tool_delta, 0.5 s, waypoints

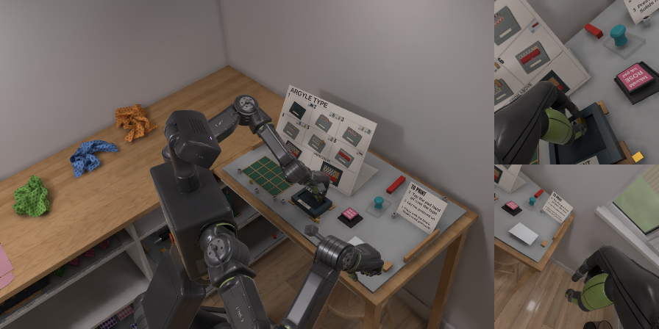R 173 1120 767, 0 100 0, 80 0 61, 6, tips 15 32 125, 15 62 126, 6 44 74, -10 40 66, -21 39 59. L 128 1382 1296, 1 100 -1, -76 0 -65, 1, tips 15 -34 125, 16 -57 126, 7 -44 65, -10 -42 57, -22 -41 52. Base. Camera 1438, -7 67 73, 99 11 0

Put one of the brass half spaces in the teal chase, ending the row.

R499500500500501500501t500500500i500500500m500500500r500500500l500500500 L500500500500500500506t500503500i499495500m500500500r501501501l501501500
